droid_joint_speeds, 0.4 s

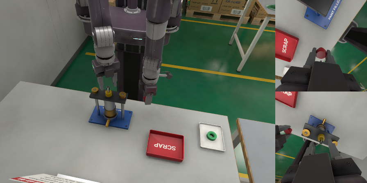R joints -29 33 14 105 0 28 -6, 394 -6 1056, -1 -1 -100, 58 -82 0, 46. L joints -6 40 30 116 -4 -5 -63, 329 162 938, -1 -1 -100, -96 -28 1, 34. Torso joints 866. Base. Camera 933 195 1596, -69 -9 -71, -18 98 5

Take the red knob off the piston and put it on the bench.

[-0.01, 0.27, -0.03, -0.03, 0.00, -0.22, 0.01, 0.51, 0.31, 0.61, 0.18, -0.44, -0.05, -0.35, -0.73, 1.00, 0.002, 0.000, 0.000, 0.000]
